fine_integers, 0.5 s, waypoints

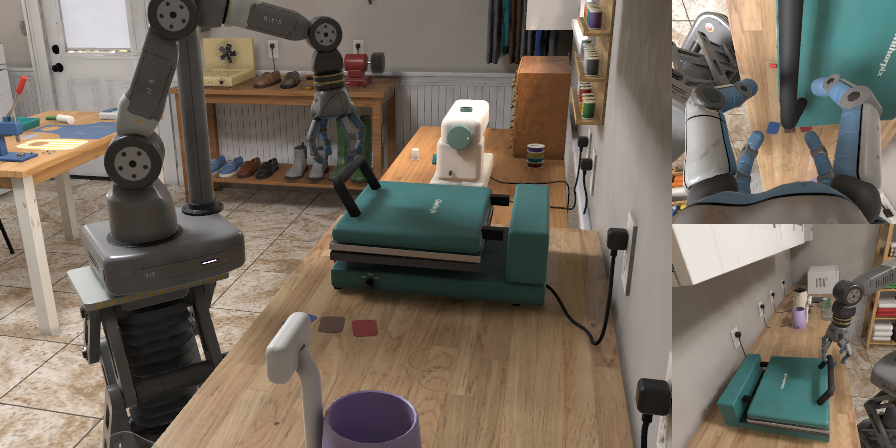R 165 363 249, 7 7 -99, 100 0 7, 71, tips 0 -42 123, 42 0 123, 0 42 123, -41 0 123. Camera 1377 -312 605, -82 45 -34, 49 87 -3
16461,36295,24945,22159,22195,1605,7066,0,-4157,12319,4248,0,12331,0,4249,12333,-4134,0,12315

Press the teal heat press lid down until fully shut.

14487,34349,31147,22148,22186,1567,7057,0,-4172,12319,4231,0,12313,0,4223,12318,-4153,0,12374
